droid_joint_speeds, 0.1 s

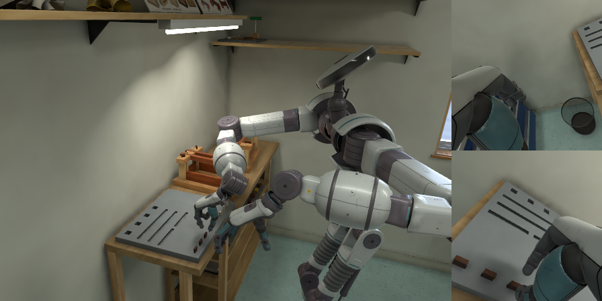R joints 95 13 -100 106 45 -101 121, 606 121 83, -1 0 -100, 90 -44 0, 8, tips 21 38 153, 23 78 155, 9 54 93. L joints 105 104 -88 131 72 -58 32, 478 496 266, 0 0 -100, -100 0 0, 119, tips 22 14 152, 30 -130 154, 6 -130 154. Torso joints 528. Base. Camera 563 1358 920, -2 -93 -37, -100 2 2

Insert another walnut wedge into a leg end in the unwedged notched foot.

[-0.07, 0.00, -0.05, -0.02, -0.08, 0.04, 0.03, 0.94, 0.000, 0.000, 0.000, 0.000, 0.000, 0.000, 0.000, 0.000, 0.000, 0.00, 0.00, 0.01, 0.02, -0.01, -0.02, 0.02, 0.00, 0.000, 0.000, 0.000, 0.000, 0.000, 0.000, 0.000, 0.000, 0.000, 0.000, 0.000, 0.000, 0.00]
